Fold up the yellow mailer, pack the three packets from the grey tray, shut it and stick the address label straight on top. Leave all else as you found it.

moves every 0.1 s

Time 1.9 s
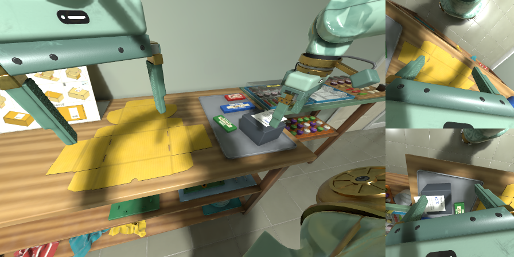C541 R567555332500600499418499442110e612486277 L475527293500600501419500442110e423487244 E466541

hold
R500497499 L500497499
R501491499e498488497 L501491498e503491496
R501484498501500500500e498478496 L502484497e505482493
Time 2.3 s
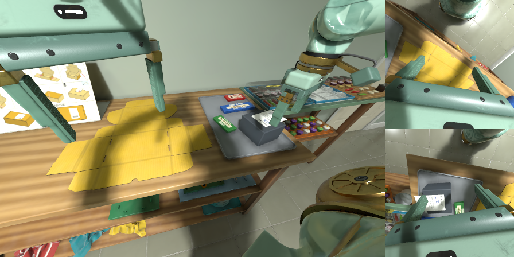C541 R567554333500600499418499442110e611486277 L474527293500600501419500442110e424487244 E466541

R501477498e499472497 L502476497501500501500e507476491
R501472498e499472497 L501472498e509475491
R500473500e499474498 L500474500e508476492
R500477500e500476500 L500477500e507478493
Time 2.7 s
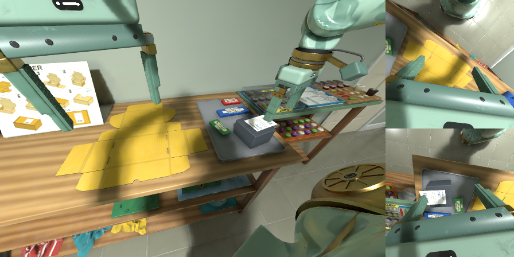C541 R564553337500600500418500442110e607484280 L472525297499600501419500442110e424486244 E466541

R500479500e502478501 L500479500e506479494
R500479499e502478501 L500479500e506479494
R500480499e502478501 L500480500e505479494
R500479500e502478501 L500479500e506479494
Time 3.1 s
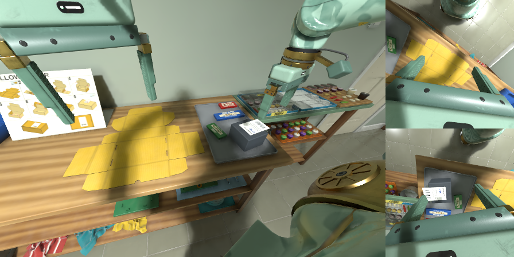C541 R561554341500600500418500442110e605484284 L469526301499600501419500442110e424486246 E466541

R500480500e502479502 L500480500e505480495
R499480500e502479502 L500481500e505480495
R499480501e501478503 L499481501500500499500e505480495
R499483501e501479504 L499483501e504481496
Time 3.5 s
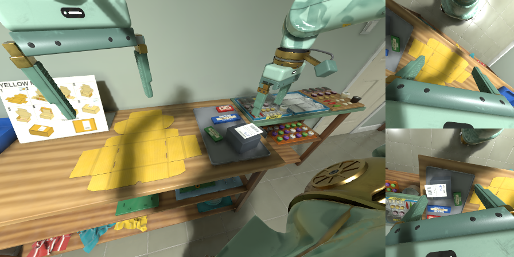C541 R559554345500600500418500442110e603484289 L466527305500600501419500442110e424487247 E466541

R499489500e502484505 L499490501e502486498
R500496500499500500500 Le500494500
R500500500
hold
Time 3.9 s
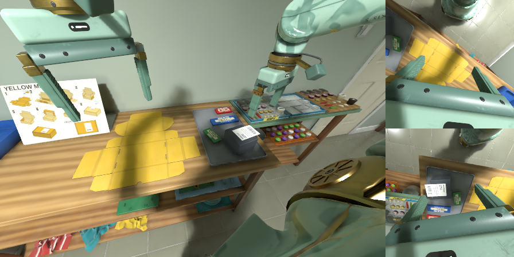C541 R557557346500600499418499442110e602483292 L465529307500600501419500442110e423487248 E466541

L500498499500500500500
hold
B500500499
L500499500 B503501495
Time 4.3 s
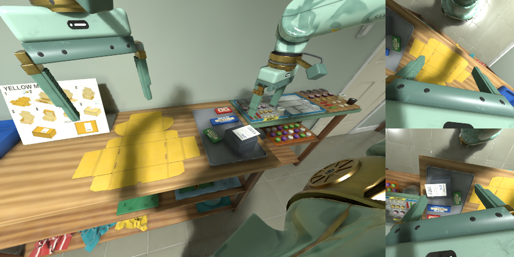C541 R557556346500600499418499442110e602483292 L465529306500600501419500442110e423487248 E466541

B508501488
B514502481
B518503474
B522503468
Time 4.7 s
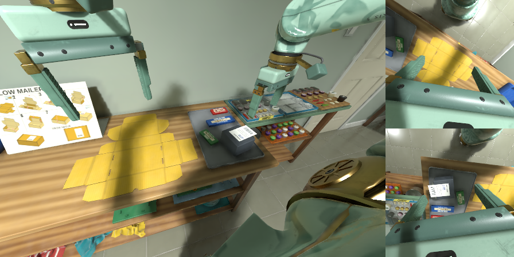C541 R557557346500600499418499442110e602483292 L465529307500600501419500442110e423487248 E466541

B525503464
B527503462
B527504461
B527504461
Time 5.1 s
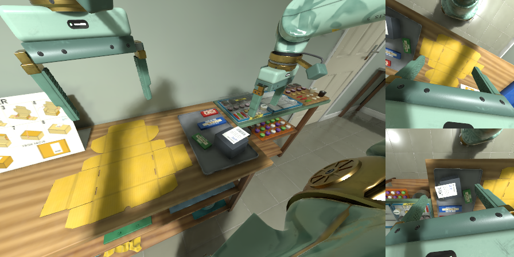C541 R557556346500600499418499442110e602483292 L465529307500600501419500442110e424487248 E466541

B525504463
B523503467
B520502472
B516502477
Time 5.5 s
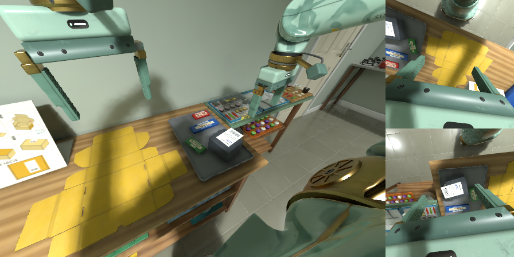C541 R557556346500600499418499442110e602483292 L465529307500600501419500442110e424487247 E466541

B510502484
B505501492
hold
hold
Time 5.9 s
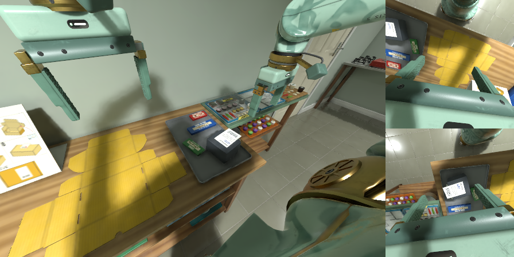C541 R557556346500600499418499442110e602483292 L465529307500600501419500442110e424487249 E466541

hold
hold
E504500
E524501
E552503
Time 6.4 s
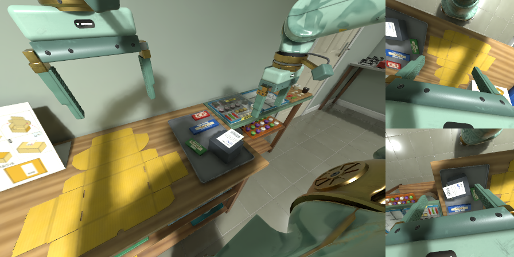C541 R562556343500600499416499446110e604483288 L468529308500600501416500446110e424487252 E468541

E576504
E580505
E562504
hold
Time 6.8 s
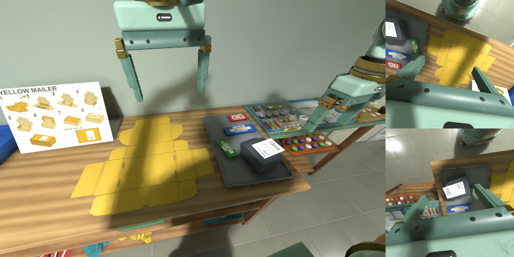C542 R592556321500600499404499473110e615483255 L491528315500600501404500473110e433487274 E486542

hold
hold
hold
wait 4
L500502499500500499500
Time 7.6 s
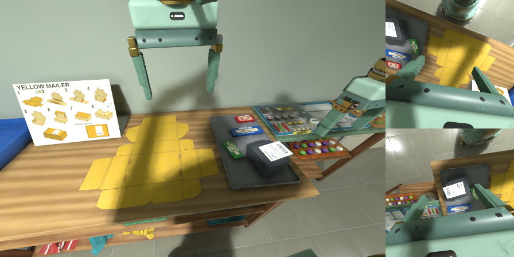C542 R594556318500600499403499477110e616483251 L494528315500600501403500476110e434487277 E487542

L500505499499500497500e494500499
L499507498498499494500e490499498
L499509497496498491500e486500497
L500512496495496488500e482501497
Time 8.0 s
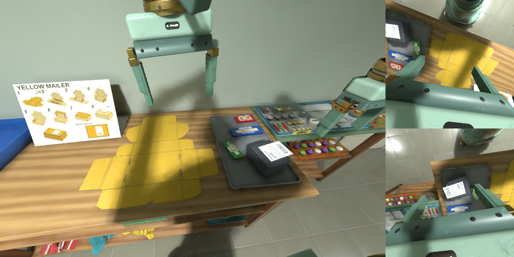C542 R594556318499600499403499477110e616483252 L494531315508600498404507475110e430487276 E487542

L502514495494494486500e480501496
L504514493493492483500e476502495
L506513492491489480500e473504494
L506511493488484477500e470505492
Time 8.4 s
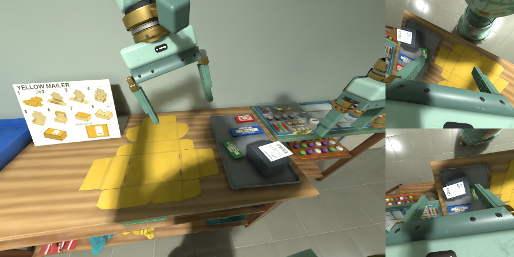C542 R594556318499600499403499477110e616483252 L496538313532594491411527462110e421488274 E487542

L507508495486479475500e468505489
L506505499485474473500e467507488
L503502504483469473500e466508486
L498500511480464473500e466510485
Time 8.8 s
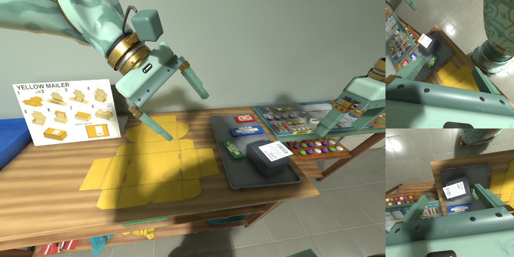C542 R594556318499600499403499477110e616483251 L498540312568573492445543429110e408490269 E487542

L491500518478460474500e467511484
L482504524477458476500e467513483
L472510527476457479500e470512482
L464518527475456482500e472512481
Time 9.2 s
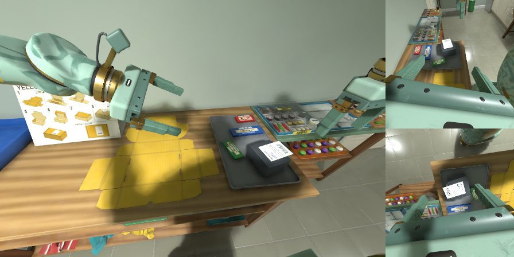C542 R594556318499600499403499477110e616483251 L491542321586546521510524403110e395495262 E487542

L458525524474457485500
L455531518474459488500
L454536510476463492500
L456538502477467494500
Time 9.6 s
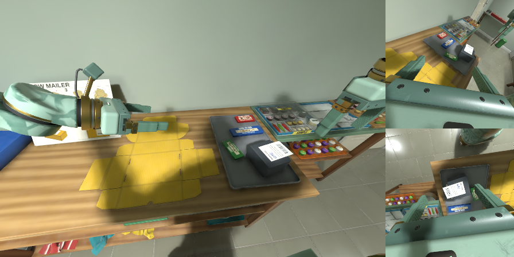C542 R594556318499600499403499477110e616483251 L473555329573544553564483425110e385501254 E487542

L461536496479472496500e486509486
L467532492482477498500e490508489
L474527490485482499500
L482520491489487499500
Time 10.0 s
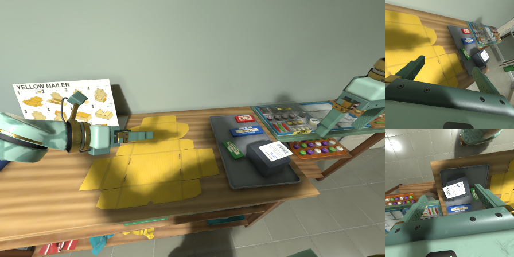C542 R594556318500600499403499477110e616483251 L458569326555556562583463459110e380505249 E487542

L490511494494493500500
hold
hold
L501500500
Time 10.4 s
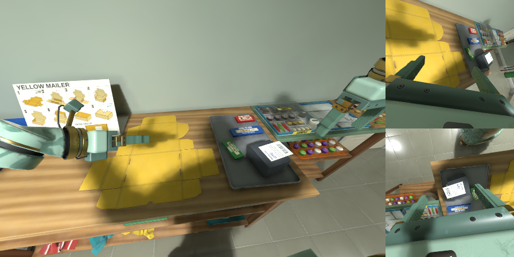C542 R594556318500600499403499477110e616483251 L455572324552559562586460467110e379505248 E487542

L500500500500500500500
hold
L499499502499498500500
L495500509498494500500
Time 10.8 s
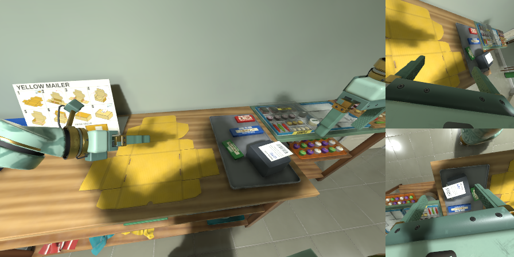C542 R594556318500600499403499477110e616483251 L455572325551559563586460468110e379505248 E487542

L489501519496487499500e501505508
L482503528494480497500e501511512
L476505533491473495500e502512515
L471506536488468494500e504513518
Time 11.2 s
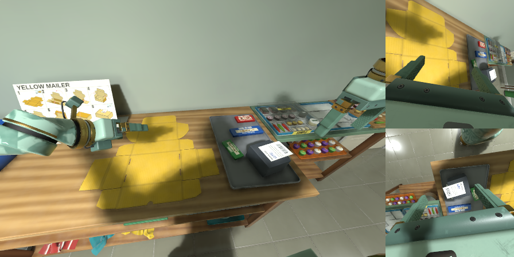C542 R594556318500600499403499477110e616483252 L450573333539562568589456489110e380508253 E487542

L469508535486463493500e506517522
L468512529484460491500e507519523
L468515521482457490500e507522523
L472517512479457489500e508526523
